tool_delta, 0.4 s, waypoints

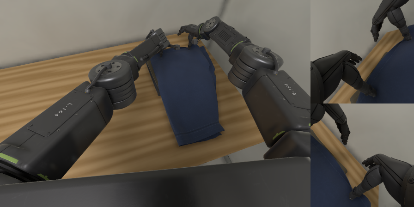R 153 489 663, -17 95 25, -51 -30 81, 81, tips 12 -9 104, 18 88 105, 4 90 105, -11 90 102, -23 87 86. L 29 488 615, 1 95 30, -3 30 -95, 81, tips 14 10 103, 18 -90 104, 4 -90 105, -10 -90 102, -23 -87 86. Base. Head -5 60. Camera 1348, 0 87 50, 100 0 0

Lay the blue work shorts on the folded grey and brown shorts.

R499501502499500500500t500502501i500502500m500500500r500500500l500501499 L500499502501500500490t498494501i500500500m500499500r500500500l500499500 B500500500 E500500
